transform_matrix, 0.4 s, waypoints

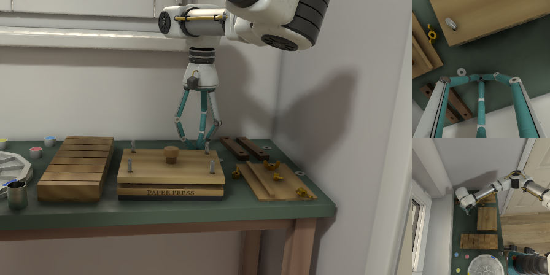R 598 -342 25, 1 0 -100, 65 76 0, 11, tips 0 -11 199, 9 6 199, -11 7 199. Base. Camera -451 -381 380, 95 2 -30, 4 -100 5
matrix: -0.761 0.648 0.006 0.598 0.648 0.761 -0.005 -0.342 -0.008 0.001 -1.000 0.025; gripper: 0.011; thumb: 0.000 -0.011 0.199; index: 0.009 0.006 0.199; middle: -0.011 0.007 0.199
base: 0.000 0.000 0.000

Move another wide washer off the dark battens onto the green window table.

matrix: -0.767 0.642 0.002 0.592 0.642 0.767 0.001 -0.332 -0.001 0.002 -1.000 0.013; gripper: 0.000; thumb: 0.000 -0.007 0.198; index: 0.005 0.003 0.197; middle: -0.006 0.004 0.197
